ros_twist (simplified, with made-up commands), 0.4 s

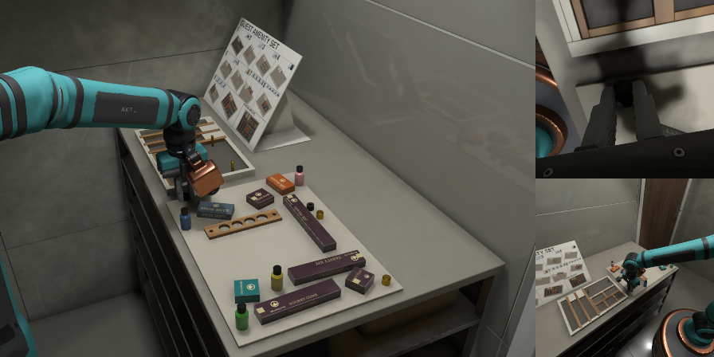R 450 358 24, 0 0 -100, 99 17 0, 17. Camera 311 -718 744, 26 81 -53, 95 -31 1

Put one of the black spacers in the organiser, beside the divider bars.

twist: {linear: {x: 0.031, y: 0.064, z: 0.110}, angular: {x: 0.00, y: 0.00, z: 0.00}}
gripper: {position: 0.000}
